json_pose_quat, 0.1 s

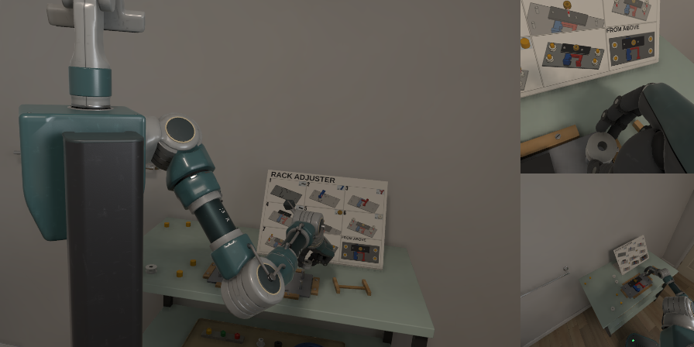R 157 -617 926, 43 5 -90, 12 -99 1, 29, tips 15 24 125, 24 67 125, 6 67 125, -10 42 60, -21 41 54. Base. Camera -828 109 1478, 85 -47 -23, -47 -88 7
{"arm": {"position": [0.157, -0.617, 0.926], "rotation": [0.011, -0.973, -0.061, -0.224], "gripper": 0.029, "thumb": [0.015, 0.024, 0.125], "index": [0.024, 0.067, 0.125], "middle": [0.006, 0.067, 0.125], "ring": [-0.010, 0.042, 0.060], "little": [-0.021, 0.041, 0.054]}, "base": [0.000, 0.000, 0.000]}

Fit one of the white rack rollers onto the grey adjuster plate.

{"arm": {"position": [0.159, -0.616, 0.924], "rotation": [0.010, -0.974, -0.061, -0.220], "gripper": 0.014, "thumb": [0.015, 0.028, 0.124], "index": [0.023, 0.065, 0.125], "middle": [0.006, 0.065, 0.125], "ring": [-0.010, 0.042, 0.061], "little": [-0.021, 0.040, 0.054]}}
